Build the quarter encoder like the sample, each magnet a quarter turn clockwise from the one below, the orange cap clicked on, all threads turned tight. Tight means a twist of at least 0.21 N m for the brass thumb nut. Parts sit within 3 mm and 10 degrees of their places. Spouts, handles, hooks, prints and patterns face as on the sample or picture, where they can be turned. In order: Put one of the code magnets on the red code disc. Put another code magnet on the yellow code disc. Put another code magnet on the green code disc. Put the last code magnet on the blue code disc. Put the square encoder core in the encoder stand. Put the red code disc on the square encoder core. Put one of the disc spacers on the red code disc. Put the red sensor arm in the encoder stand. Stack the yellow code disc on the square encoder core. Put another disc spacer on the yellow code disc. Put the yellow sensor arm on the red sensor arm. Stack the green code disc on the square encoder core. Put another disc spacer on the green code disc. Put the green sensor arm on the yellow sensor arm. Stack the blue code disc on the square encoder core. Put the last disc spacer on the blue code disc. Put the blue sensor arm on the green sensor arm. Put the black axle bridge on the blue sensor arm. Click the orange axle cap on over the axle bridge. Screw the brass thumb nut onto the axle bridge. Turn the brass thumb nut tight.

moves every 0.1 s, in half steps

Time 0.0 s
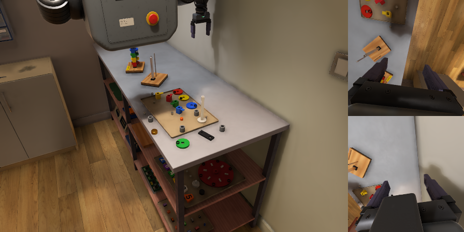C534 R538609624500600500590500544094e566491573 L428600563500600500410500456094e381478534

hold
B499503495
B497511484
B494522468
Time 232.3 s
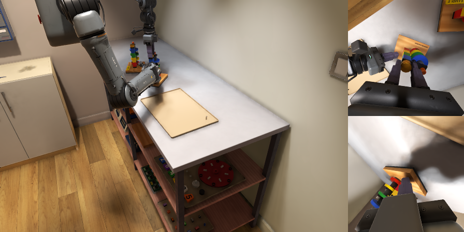C534 R468663583504567575445564446000e448615455 L463627594500600500530500595029e417529642

L500500500500606500500
L500500500500606500500
L499500502500606500500e504482495
L499500502500604500500
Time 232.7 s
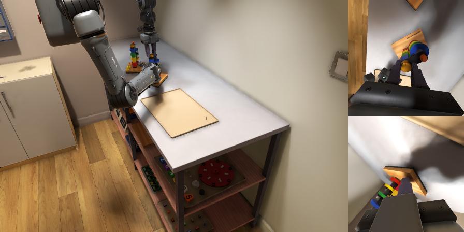C534 R468663583504567575445564446000e448615455 L463628594500600500585500553029e418525640

L499500502500606500500
L499500502500606500500e504480495
L501500503500604500500
L501500503500606500500
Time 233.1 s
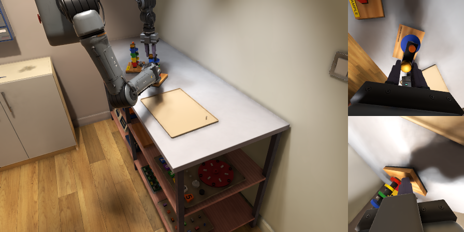C534 R468663583504566575445564446000e448615455 L463628594499600500594500465029e419521639

L502500501501606498500e506478491
L502500501501606498500
L502500501501606498500
L502500501501606498500
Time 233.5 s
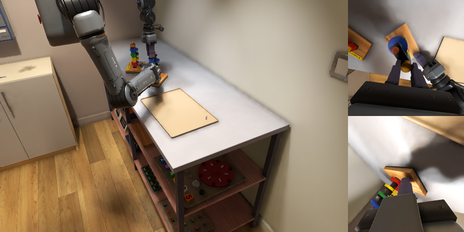C534 R468663583504567575445564446000e448615455 L463628594500600500539500408029e420517638

L502500501501606498500e501498498
L502500501501606498500
L503500499500606500500e499502502
L503500499500606500500e498508504
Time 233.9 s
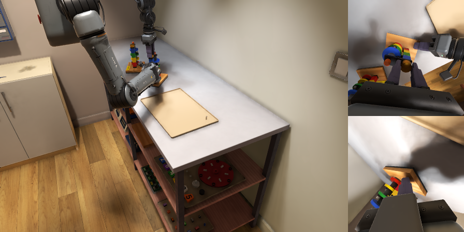C534 R468663583504567575445564446000e448615455 L463628594500600500460500408029e420516637

L503500499501606498500
L503500499501604498500e500498500
L503500499500604500500
L503500499500606500500e500498500
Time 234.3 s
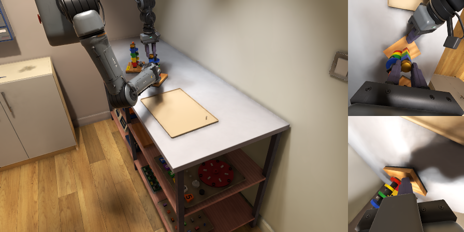C534 R468663583504567575445564446000e448615455 L463628594500600500410500456029e421516637

L501500498498606499500e496510505
L501500498498606499500
L501500498500606500500
L501500498500598500500
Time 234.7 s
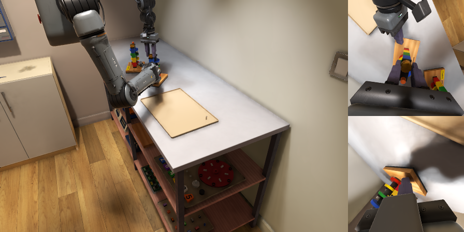C534 R468663583504567575445564446000e448615455 L463628594500600500410500544029e421515637

L501500498500560500500
L501500498500522500500
hold
hold
L501500498500498500510
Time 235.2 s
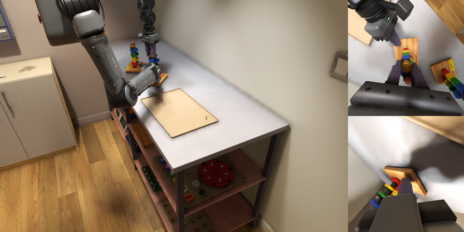C534 R468663583504567575445564446000e448615455 L463628594500600500420500560029e421514636

hold
hold
hold
L497500501500492500500
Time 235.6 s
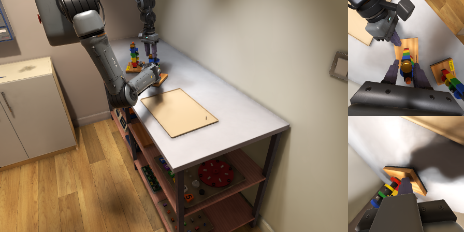C534 R468663583504567575445564446000e448615455 L463628594500600500419500559039e421514636

L497500501500454500500
L500500500500414500500
L500500500500398500500
L499502502500394500500
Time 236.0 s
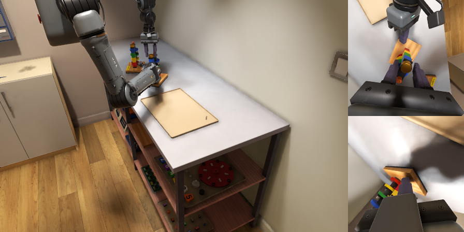C534 R468663583504567575445564446000e448615455 L463628594500600500400500509039e420518638

L499500502500394500500e495518507
L500500500498394499500
L500500500500394500500
L498502499500394500500e495516507
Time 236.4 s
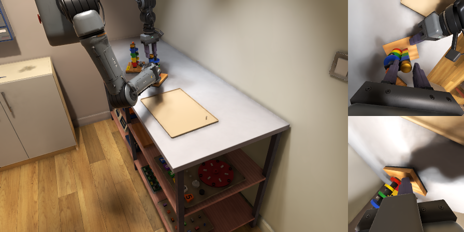C534 R468663583504567575445564446000e448615455 L463628594500600500432500426039e419522640

L500500500500394500500
L500500500500394500500
L499500502500394500500
L499500502500394500500e497514503
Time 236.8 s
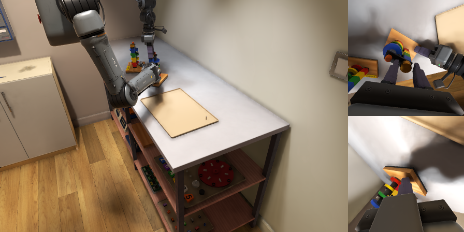C534 R468663583504567575445564446000e448615455 L463628594500600500507500400039e417526641

L500500500500394500500
L500500500500396500500
L500500500500394500500e496514505
L500500500500394500500
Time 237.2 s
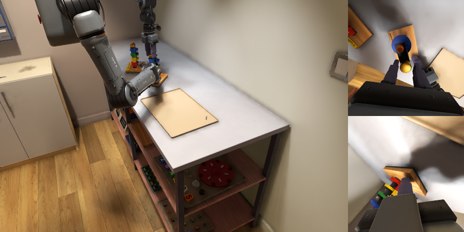C534 R468663583504567575445564446000e448615455 L463628594500600500577500436039e417529642

L500500500499394502500
Re499500502 L500500500500394500500e501494498
L497500501500394500500e500486500
L500500500500394500500
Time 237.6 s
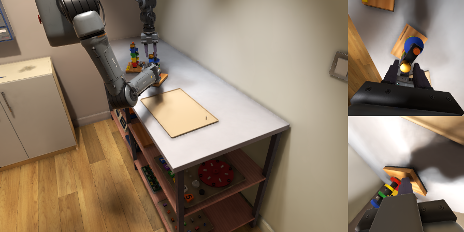C534 R468663583504567575445564446000e448615455 L463628594500600500599500513039e416530642

L498502499499394502500e499506502
L500500500500394500500e503490497
L499500502500394500500
L498500499500396500500e497510503
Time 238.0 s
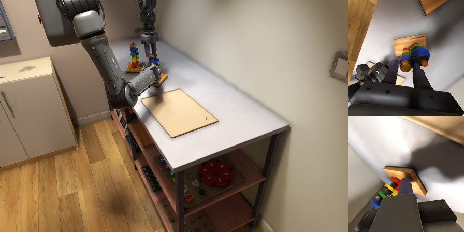C534 R468663583504567575445564446000e448615455 L463628594500600500559500581039e416530642

Re499498502 L500500500500396500500e497504501
L500500500500394500500e503490497
L499500502500394500500
Re499500502 L500500500498402499500e497506503
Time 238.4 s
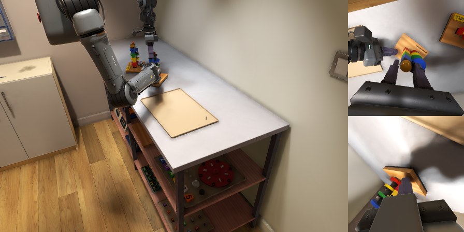C534 R468663583504566575445564446000e448614455 L463628594500600500483500599039e416530642

L498502499498438499500
hold
hold
L500500500500500500461
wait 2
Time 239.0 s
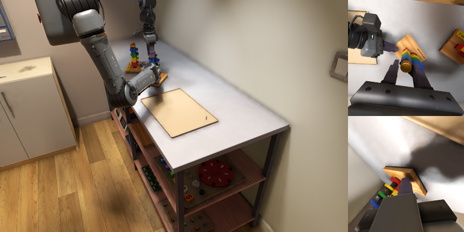C534 R468663583504567575445564446000e448614455 L463628594500600499465501594039e416531642

hold
hold
hold
L500500500500508500500
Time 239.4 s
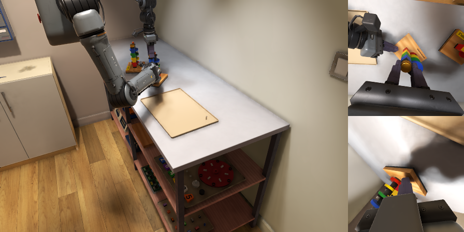C534 R468663583504567575445564446000e448614455 L463628594500600500465500594029e416531642

L500500500500546500500
L500500500500586500500
L500500500500604500500e507486492
L500500500500606500500
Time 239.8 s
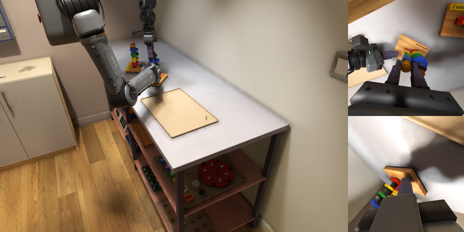C534 R468663583504567575445564446000e448615455 L463628594500600499520501598029e416529642

L500500500500606500500e507480494
L500500500500608500500
L500500500501608498500
L500500500501608498500e504482495
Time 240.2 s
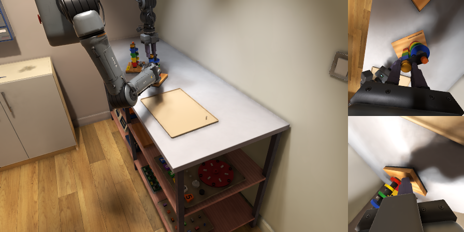C534 R468663583504567575445564446000e448615455 L463628594500600499585501552029e417526641

L500500500503606499500
L500500500503606499500
L502500501500608500500e507480492
L502500501500608500500
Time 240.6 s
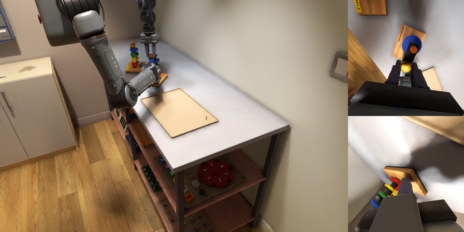C534 R468663583504567575445564446000e448615455 L463628594499600500596501473029e419521639

L502500501501606498500
L502500501501606498500e506478491
L502500501500608500500
L502500501500608500500
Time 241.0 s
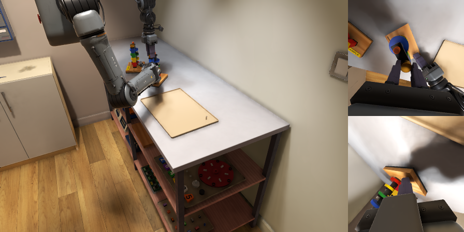C534 R468663583504567575445564446000e448615455 L463628594499600500546501411029e421517637

L502500501500606500500e500500500
L502500501499606497500
L503500499499608497500e497500501
L503500499500608500500e499506502
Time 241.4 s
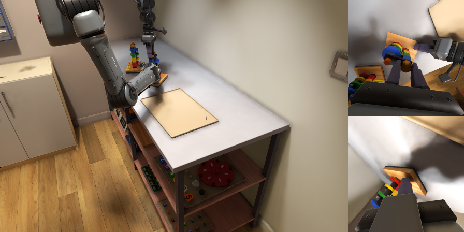C534 R468663583504567575445564446000e448615455 L463628594500600500466500406029e420516637

L503500499500606500500
L503500499500606500500e499502502
L503500499500608500500
L501500498498608499500
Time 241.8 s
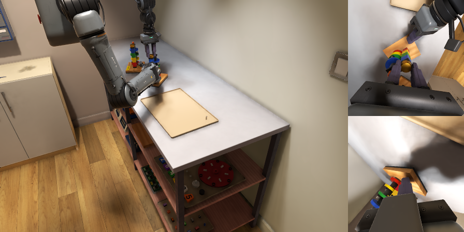C534 R468663583504567575445564446000e448615455 L463628594500600500408500461029e421516637

L501500498498606499500e497504503
L501500498500606500500
L501500498500608500500
L501500498500600500500
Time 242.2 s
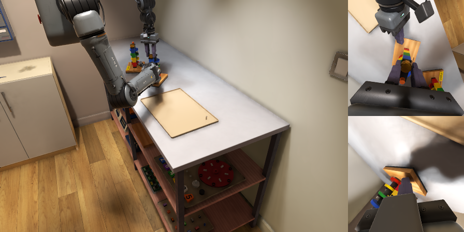C534 R468663583504567575445564446000e448615455 L463628594500600500409500541029e421515637

L501500498500562500500
hold
hold
L501500498500500500500
hold
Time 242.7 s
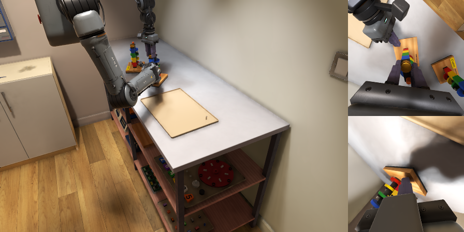C534 R468663583504567575445564446000e448615455 L463628594500600500424500564029e421514636

L501500498500500500510
hold
hold
hold
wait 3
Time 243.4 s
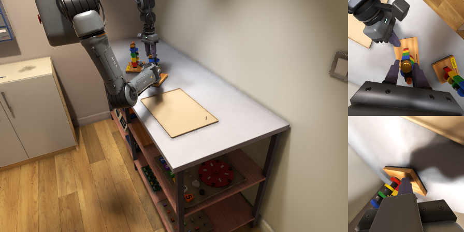C534 R468663583504567575445564446000e448615455 L463628594500600500424500565039e421514636

hold
L497500501500492500500
L497500501500454500500
L500500500500412500500
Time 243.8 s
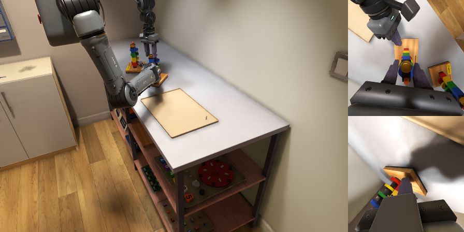C534 R468663583504567575445564446000e448615455 L463628594500600500410500544039e421515636

L500500500500396500500
L499502502500394500500
L499502502498394499500
L500500500498392499500
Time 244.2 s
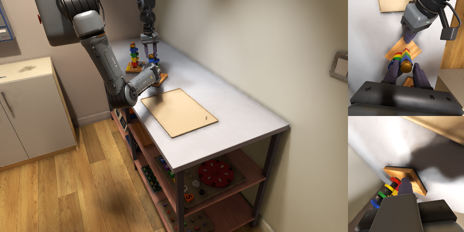C534 R468663583504567575445564446000e448615455 L463628594500600500407500465039e419520639

L500498500500392500500e496514505
L500500500500394500500
L500500500500394500500
L500500500500392500500
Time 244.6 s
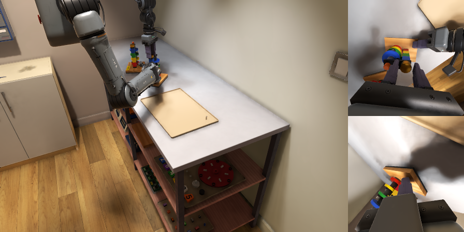C534 R468663583504567575445564446000e448615455 L463628594500600500462500407039e418524640

L499500502499394502500e496514505
L499502502499394502500
L500500500500394500500
L498500499500392500500e497514503
